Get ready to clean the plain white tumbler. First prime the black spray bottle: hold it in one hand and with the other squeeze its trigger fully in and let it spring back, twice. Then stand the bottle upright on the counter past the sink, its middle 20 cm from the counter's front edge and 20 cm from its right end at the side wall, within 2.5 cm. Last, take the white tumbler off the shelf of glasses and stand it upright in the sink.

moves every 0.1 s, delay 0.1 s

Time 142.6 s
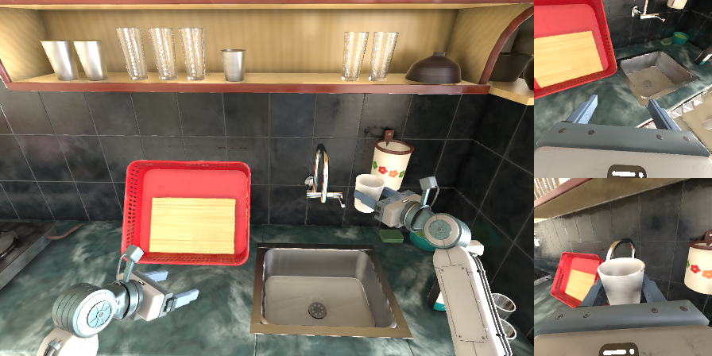C529 R569593410452506587588500548062e594638283 L451629363543557570585500447092e410651253 E502529

R532556481500503500500
R532556480500504500500
R532556479500504500500
R531556478500505500500
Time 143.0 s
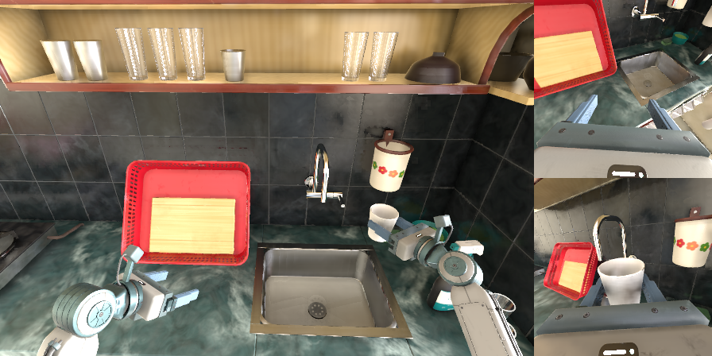C529 R580614404455506589589500545062e602642269 L451629363543557570585500447092e410651253 E502529

R531556477500506500500
R531555476501507500500
R531555475501507500500
R531555474500508500500
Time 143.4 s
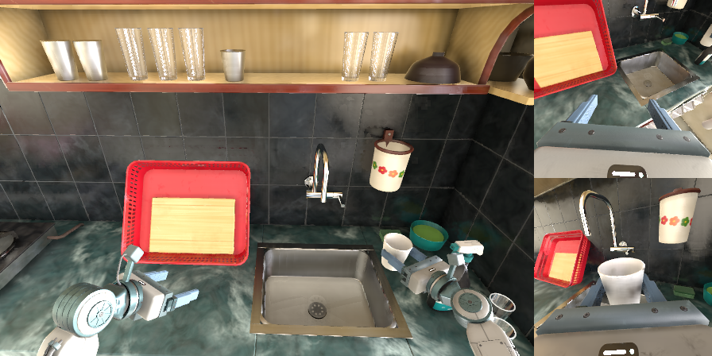C529 R591634397460506592592500540062e607645256 L451629363543557570585500448092e410651254 E502529

R531554474500509500500
R532552474500510500500
R532550475500511500500
R533547477500512500500
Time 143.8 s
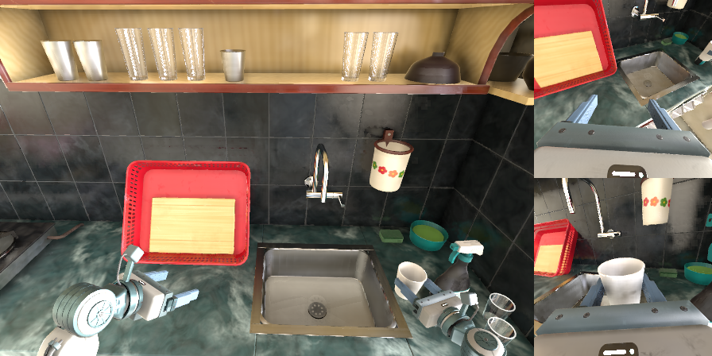C529 R602653389469506595595500531062e608646245 L451629363543557570585500448092e410651254 E502529

R533544480499512500500
R531540484499510500500
R527536489499508499500
R518530494500506499500
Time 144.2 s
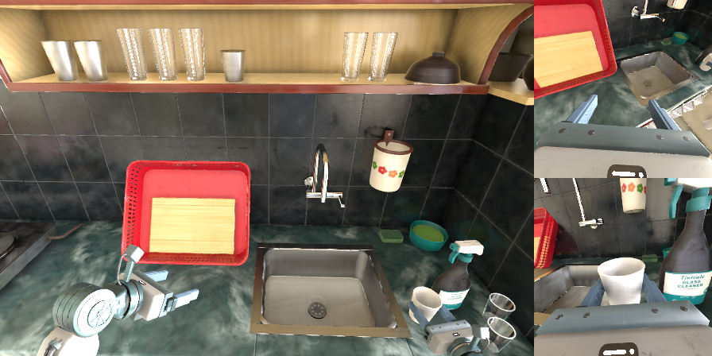C529 R613670381483506598598501517062e608647240 L451629363543557570585500448092e410651254 E502529

R509525497
R503517498
R500510499
R500505499
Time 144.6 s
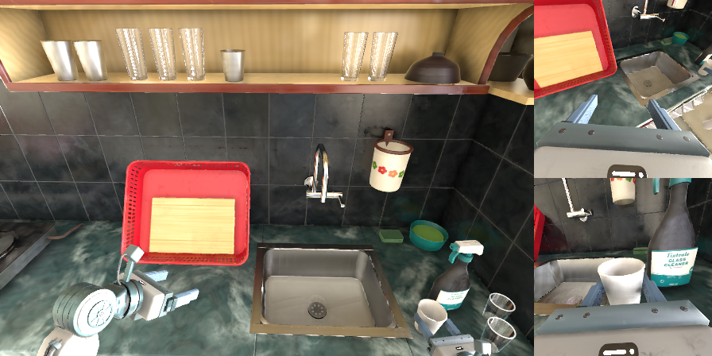C529 R620682379489507599599500511062e606648241 L451629363543557570585500448092e410651254 E502529

R499501499
hold
hold
hold
hold
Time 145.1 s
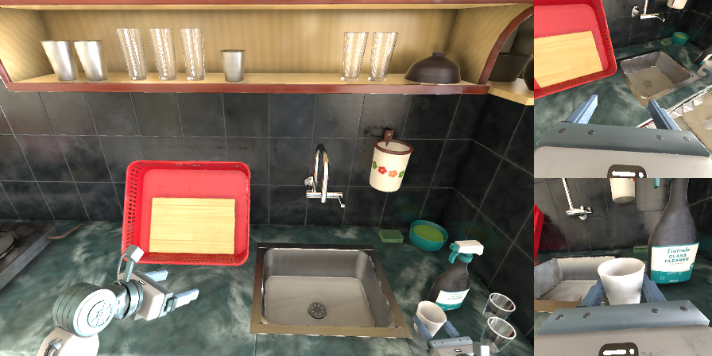C529 R620683379489507599599500511062e606648242 L451629363543557570585500448092e410651254 E502529

R499498499
R498498500
R498498501
hold
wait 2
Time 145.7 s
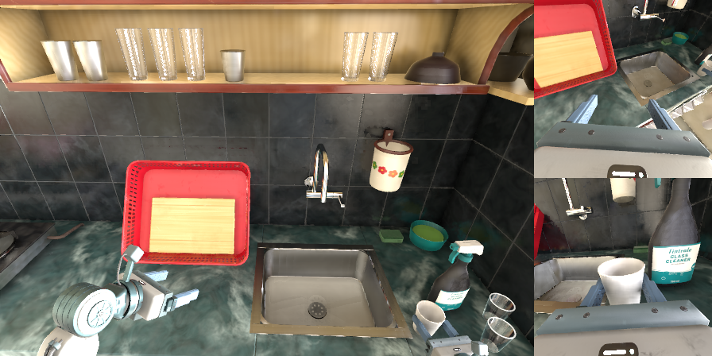C529 R619683380489507599599500511062e605648242 L451629363543557570585500448092e410651254 E502529

R500499498
R500501497500500500528
hold
hold
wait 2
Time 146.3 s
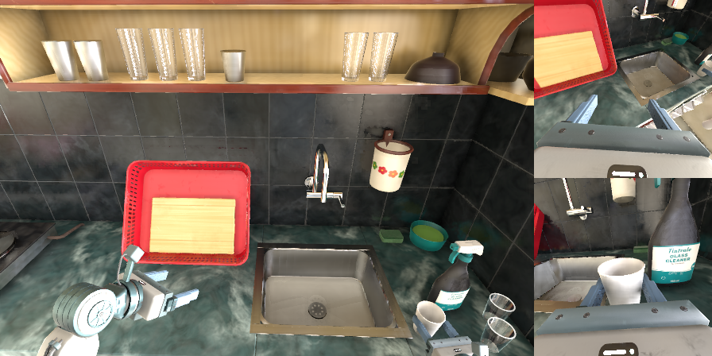C529 R619684380489506599599500511062e605648243 L451629363543557570585500448092e411651254 E502529

hold
hold
hold
R499498498
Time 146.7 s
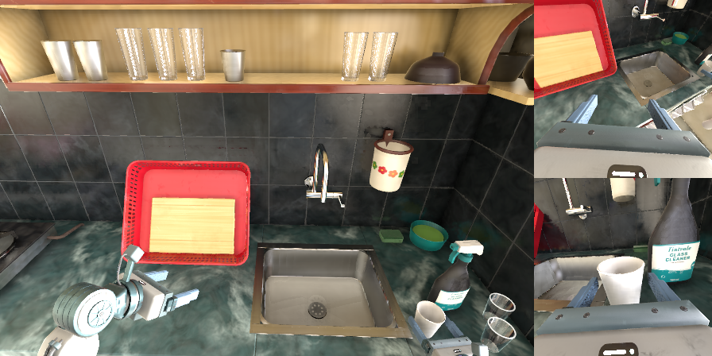C529 R619684379489507599599500511090e605648242 L451629363543557570585500448092e410651254 E502529

R499497495
R500495491
R501491484
R502488475
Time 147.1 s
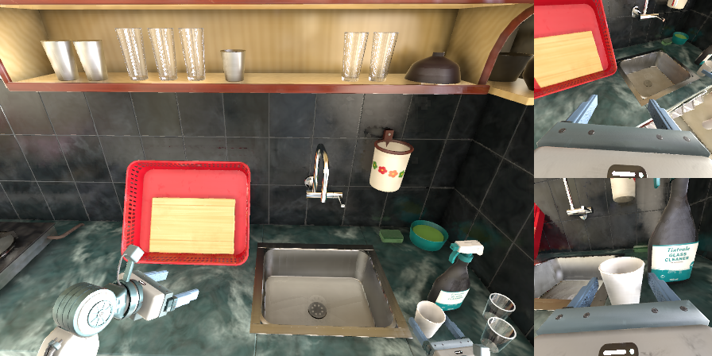C529 R619683378489507599599500511090e606648241 L451629363543557570585500448092e411651254 E502529

R503488465498500500500
R504490457495501500500
R505493455492503500500
R508496457489506500497
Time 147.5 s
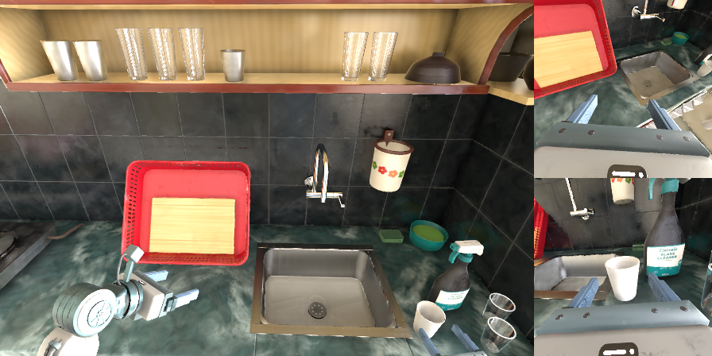C529 R621680366490511599599500510090e611646229 L451629363543557570585500448092e410651254 E502529

R511498468490508500500
R512499480492510500500
R513501488494510499497
R516500491495512499500
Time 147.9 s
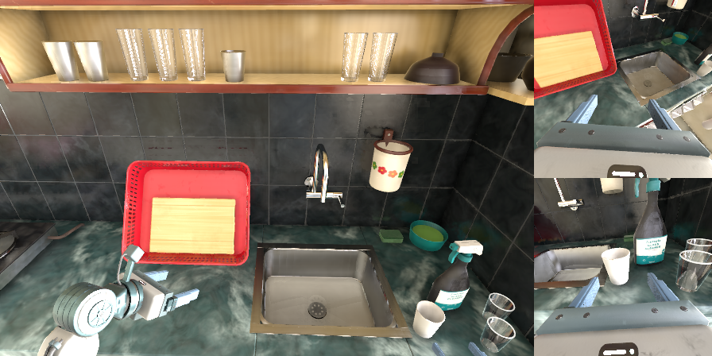C529 R624680356499522598600501500084e617641217 L451629363543557570585500448092e410651254 E502529

R524498492498515499497
R533495491501520498500
R539496490505522497497
R542496490507523497500
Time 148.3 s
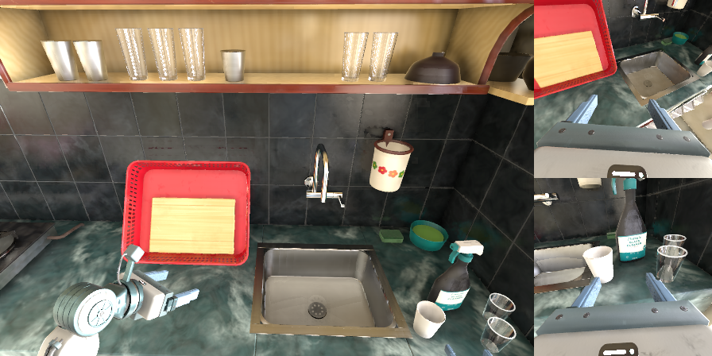C529 R631680353514526596599499486081e618640214 L451629363543557570585500448092e411651254 E502529

R541498491508522497500
R540498493509520497500
R536498500510518497500
R530498507509514497500
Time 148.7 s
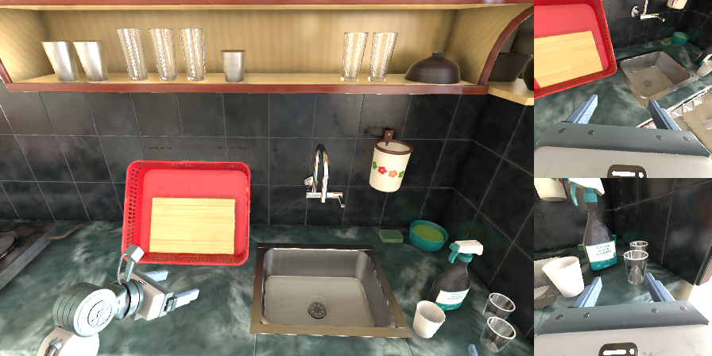C529 R648680350542515589591498458078e616641215 L451629363543557570585500448092e411651254 E502529

R521497511507510498500
R512497511
R505497507
R502498502501501500500
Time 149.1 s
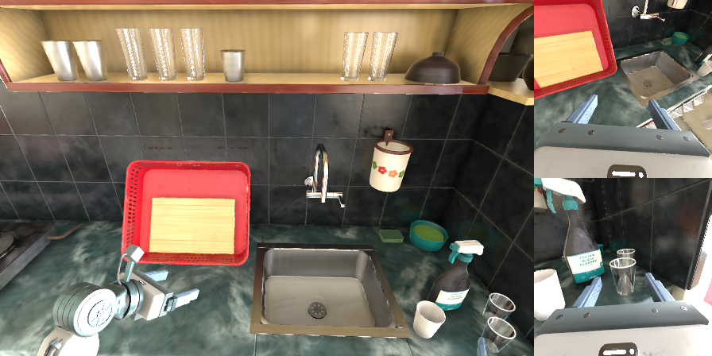C529 R654679354552508585585500448078e613644222 L451629363543557570585500448092e410651254 E502529

hold
hold
hold
R500500501
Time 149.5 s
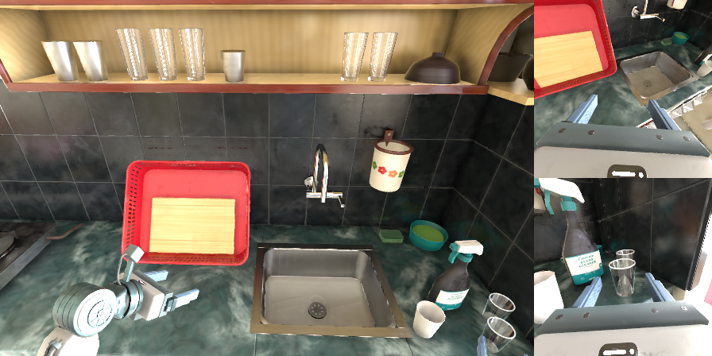C529 R655679354552507585585501447078e613644224 L451629363543557570585500448092e410651254 E502529

R502503503
R504507507
R507510511
R509510515
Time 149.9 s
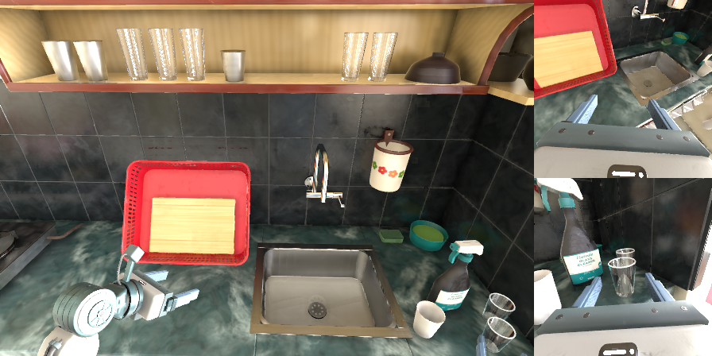C529 R656681356552507585585500447078e612645225 L451629363543557570585500448092e411651254 E502529

R511508518
R512504520
R513501520
R512499518
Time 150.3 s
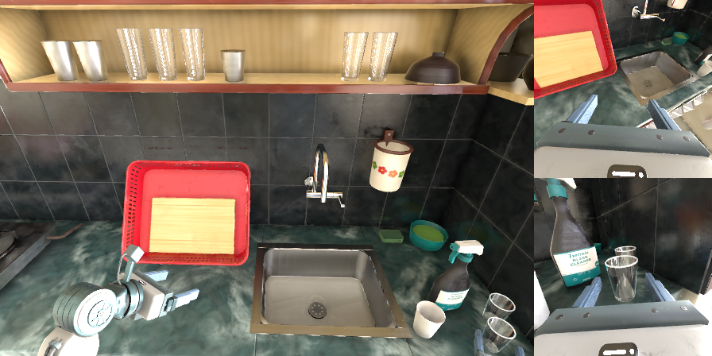C529 R660684363552507585585501447078e611646233 L451629363543557570585500448092e411651254 E502529

R509498515
R506498510
R504498506
hold
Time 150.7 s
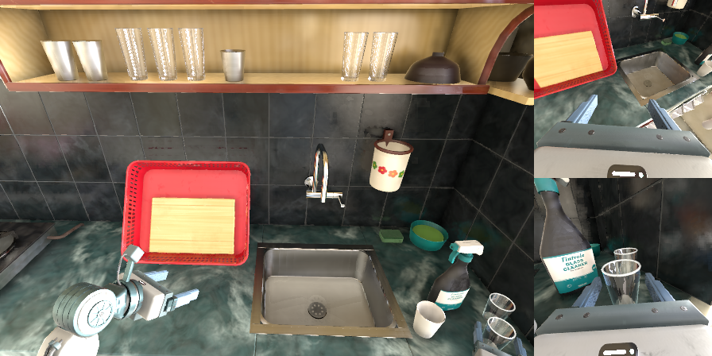C529 R663684368552507585585501447078e611645240 L451629363543557570585500448092e410651254 E502529

hold
hold
R499498499500500499497
hold
hold
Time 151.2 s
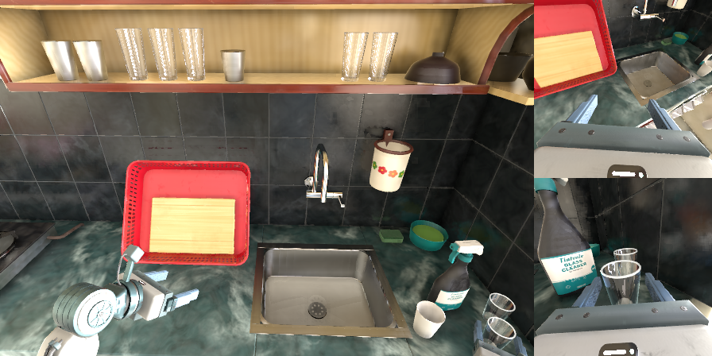C529 R664684368552507585585500447078e611645241 L451629363543557570585500448092e410651254 E502529

hold
hold
R500498499500500500497
hold
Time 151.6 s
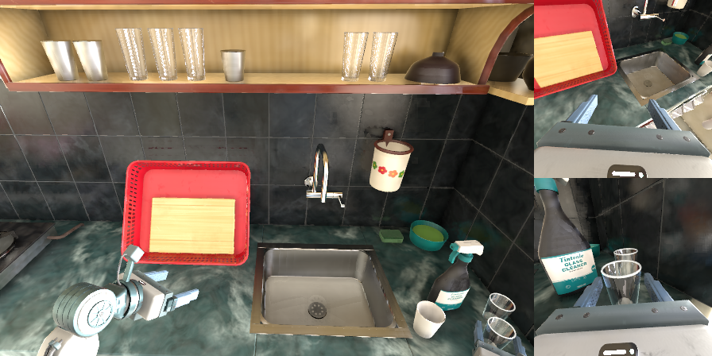C529 R664684368552507585585500447072e611645241 L451629363543557570585500448092e410651254 E502529

R500498499500500500497
hold
R499499499500500500497
hold
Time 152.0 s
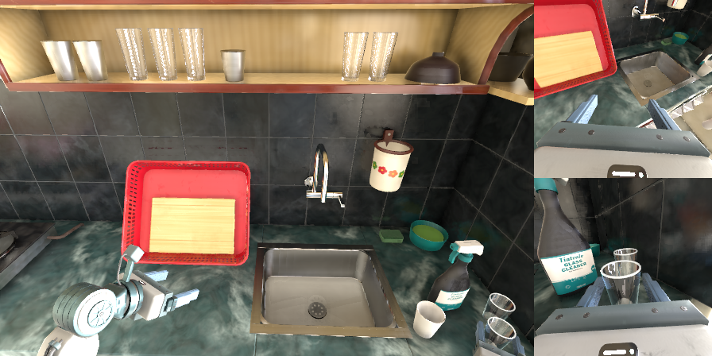C529 R664684368552507585585500447066e611645241 L451629363543557570585500448092e410651254 E502529

R499499499500500500497
hold
R499498499500500500497
hold
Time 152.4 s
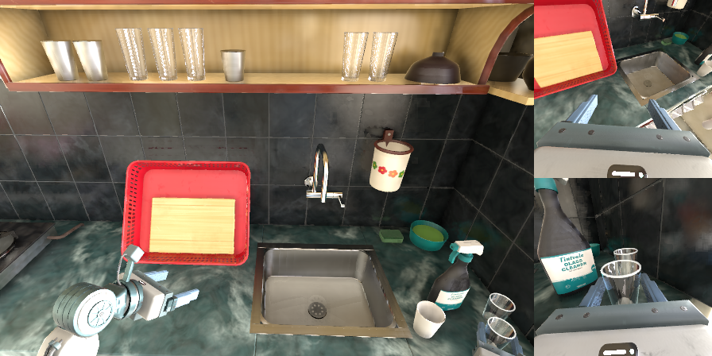C529 R664684368552507585585500447060e611645241 L451629363543557570585500448092e410651254 E502529

R500498499500500500497
hold
R500498499500500500497
hold
R499498500500500500497
hold
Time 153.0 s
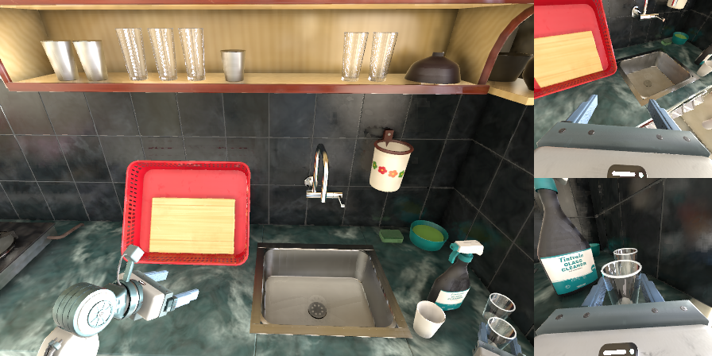C529 R664684368552507585585500447057e611645241 L451629363543557570585500448092e410651254 E502529

R499496499500500500497
R499492499
R499486499
R499481499
R499480498
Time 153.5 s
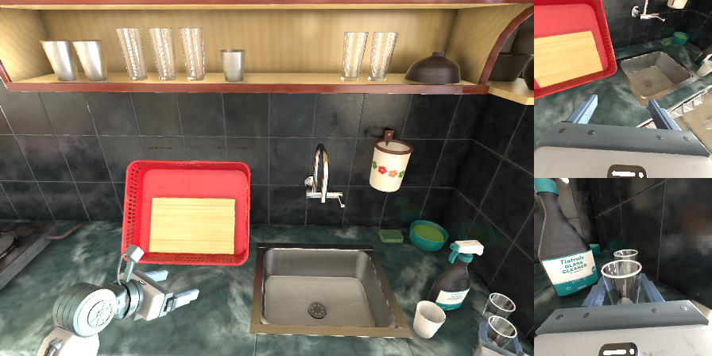C529 R664682368552507585585500447057e611645241 L451629363543557570585500448092e410651254 E502529

R499482499
R499487499
hold
hold
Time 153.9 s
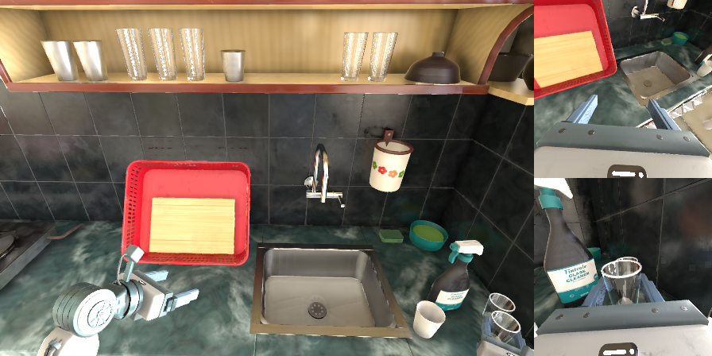C529 R664677369552507585585500447057e614644238 L451629363543557570585500448092e410651254 E502529

hold
R496495500501500500500
R491491500
R481483502501501500500
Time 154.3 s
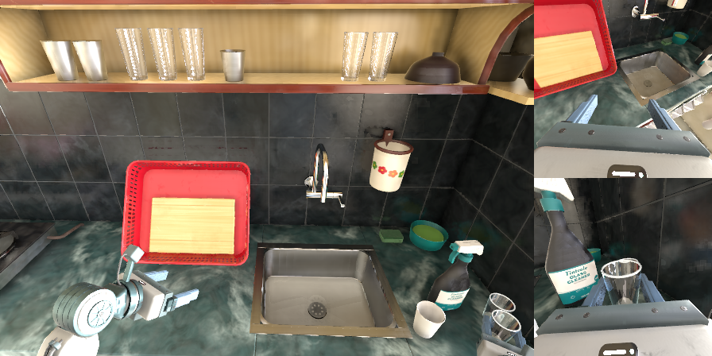C529 R663676369552507585585500447057e614644238 L451629363543557570585500448092e410651254 E502529

R472474503501501499500
R462464505501501499500
R455458506501501499500
R451454508
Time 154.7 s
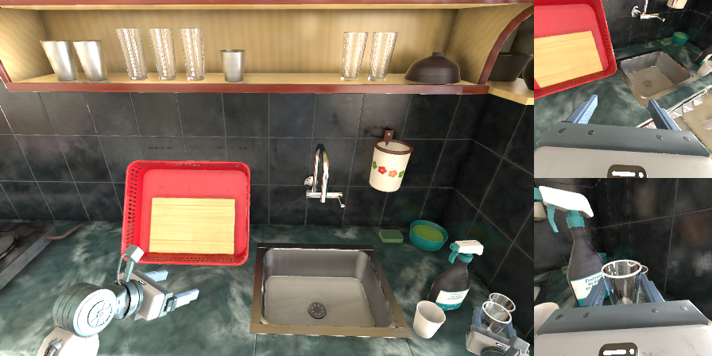C529 R653667370554506584584500446057e611645236 L451629363543557570585500448092e410651254 E502529

R451452509
R452450511500501500500
R454449513
R455448515
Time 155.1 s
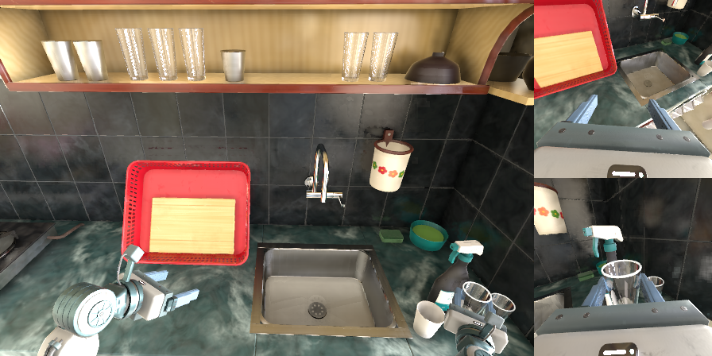C529 R637651374555506584584500445057e605649237 L451629363543557570585500448092e411651254 E502529

R457447517
R460446519
R462445521
R464444523
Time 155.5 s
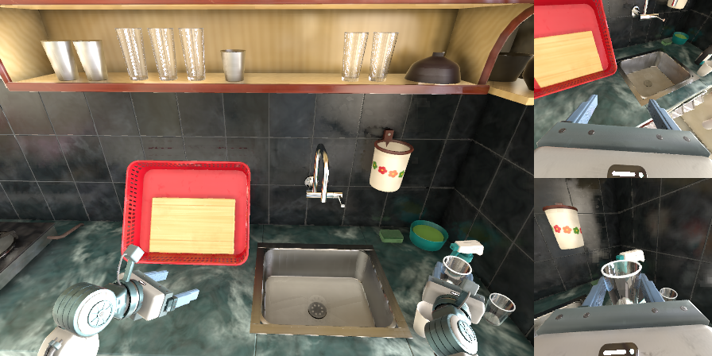C529 R622633380555506583583500445057e595652245 L451629363543557570585500448092e411651254 E502529

R465444524500499500500
R467444525
R468443525
R469443526500498500500
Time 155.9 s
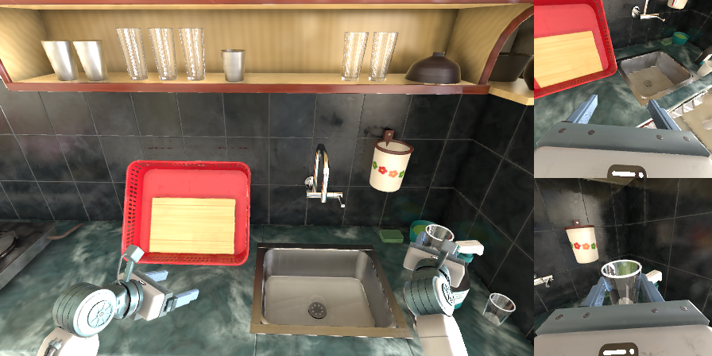C529 R610615389554506584584500446057e583652260 L451629363543557570585500448092e411651254 E502529

R469443526
R470443526500498500500
R470442526501498500500
R471442525501497500500
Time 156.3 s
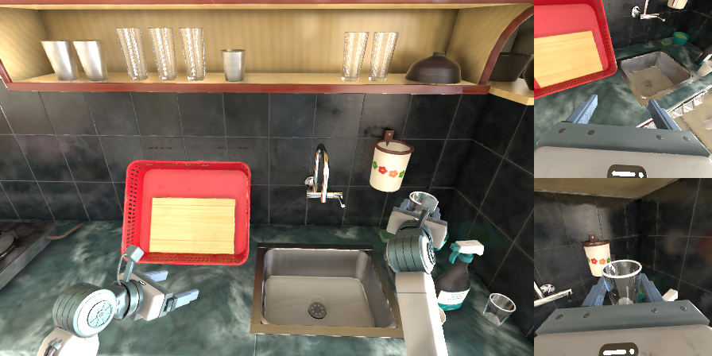C529 R601598397553507585585500447057e571647277 L451629363543557570585500448092e411651253 E502529

R471442525500497500500
R471441524500497500500
R470441523500497500500
R469441522501496500500
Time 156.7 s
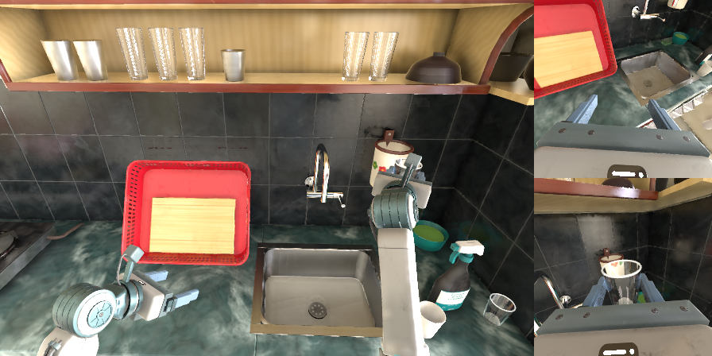C529 R591578407550507586586500449057e561637294 L451629363543557570585500448092e411651253 E502529

R468441521500496500500
R468441520500496500500
R468441520500496500500
R467442519
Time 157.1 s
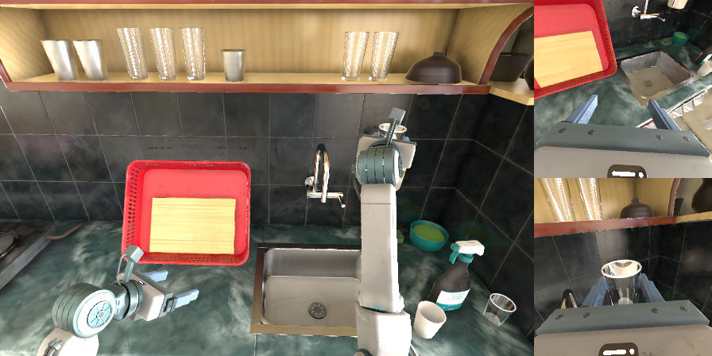C529 R578556416546507588589500454057e551623308 L451629363543557570585500448092e411651253 E502529

R466442517501497500500
R464442515501497500500
R463443514500496500500
R461444513
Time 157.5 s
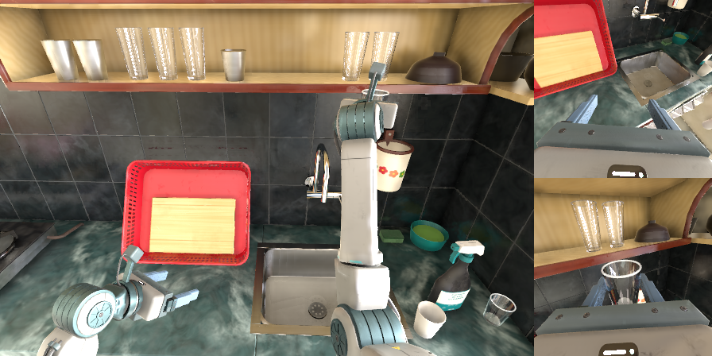C529 R568539422544506590590500456057e543607318 L451629363543557570585500448092e411651253 E502529

R461448513500497500500
R464456516501496500500
R469465522501495500500
R475478532500493500500
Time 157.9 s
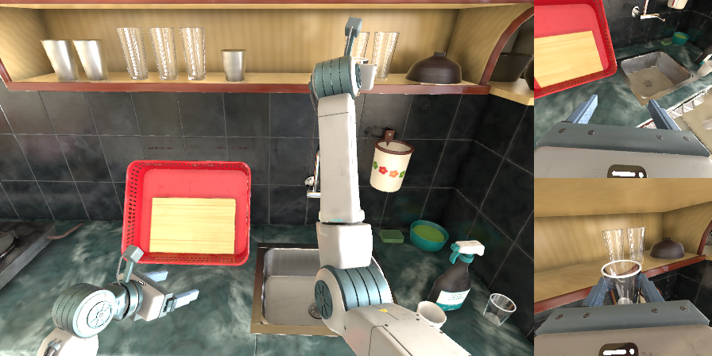C529 R553519428540506592592500460057e536590324 L451629363543557570585500448092e411651253 E502529

R481488539500491500500
R485496545500490500500
R488500546500490500500
R489501546500490500500
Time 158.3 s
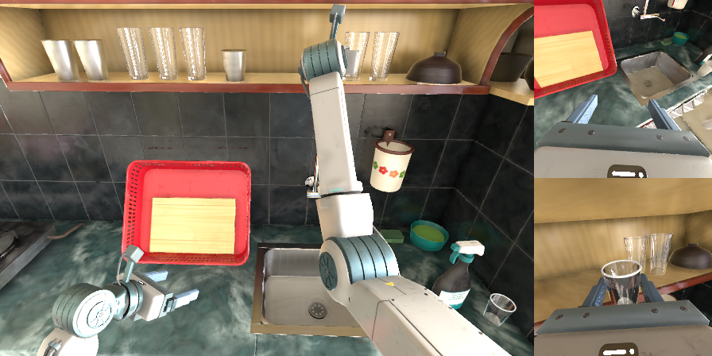C529 R546515440532507595595500468057e538578328 L451629363543557570585500448092e411651253 E502529

R491501543501491500500
R495501537501493501500
R500502530
R504503523
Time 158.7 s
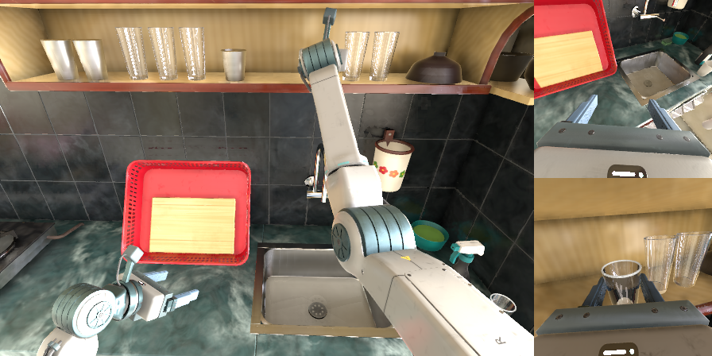C530 R541516457521506597598500479057e542567331 L451629362543557570585500448092e411651253 E502529

R506503517500499500500
R505502511
R504500506
hold
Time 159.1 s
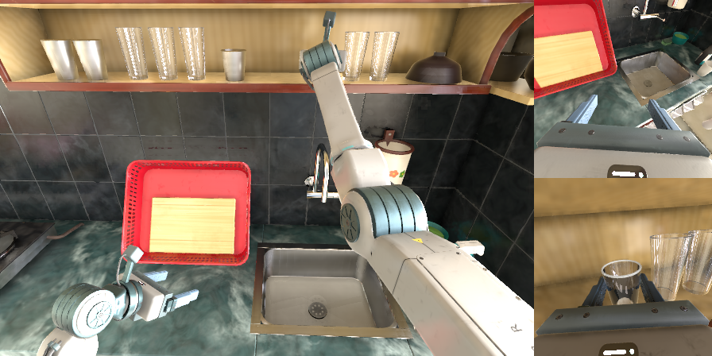C530 R542517464520506598598500480057e544558332 L451629362543557570585500448092e411651253 E502529

hold
hold
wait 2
R503499497
R504499496
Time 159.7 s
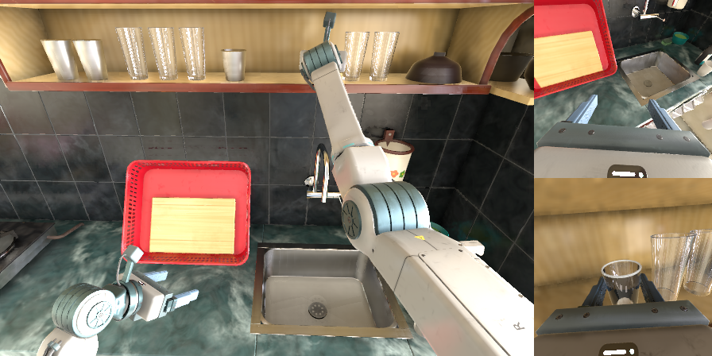C529 R543517465520507598598500480057e545557332 L451629362543557570585500448092e411651253 E502529

hold
hold
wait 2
R501499497
R501500498
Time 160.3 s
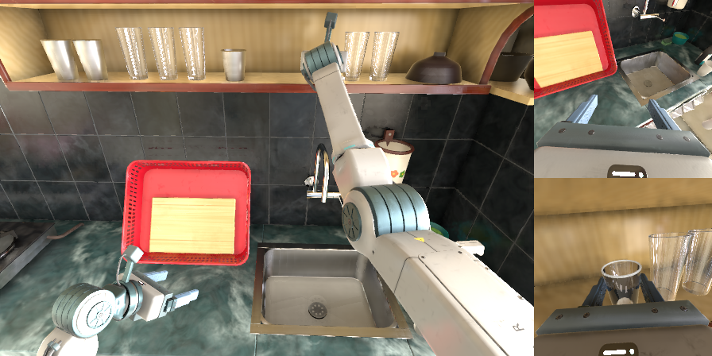C529 R543518464520507598598500480057e545558332 L451629362543557570585500448092e411651253 E502529

R501502498500501500500
R502502498500501500511
hold
hold
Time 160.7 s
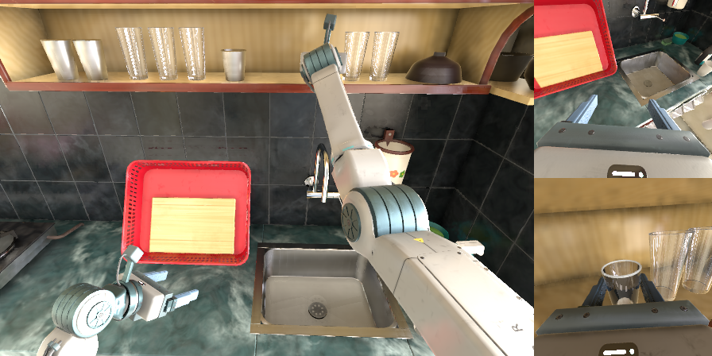C529 R543519465521507598598500479057e545558332 L451629362543557570585500448092e411651253 E502529

hold
hold
hold
R501499497
R500499495
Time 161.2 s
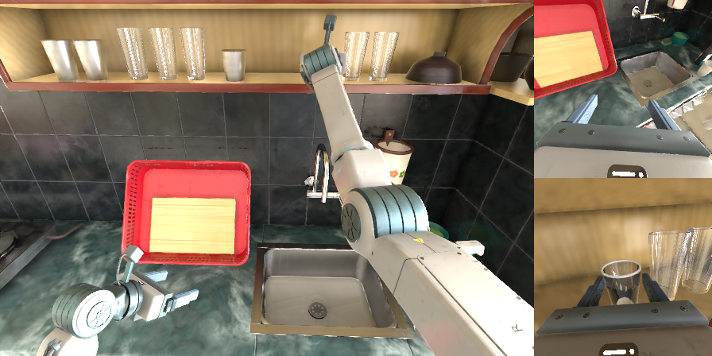C529 R543519465521507598598500479068e545559332 L451629362543557570585500448092e411651253 E502529

R499499490
R498498482
R497497474
R498496465500501500500
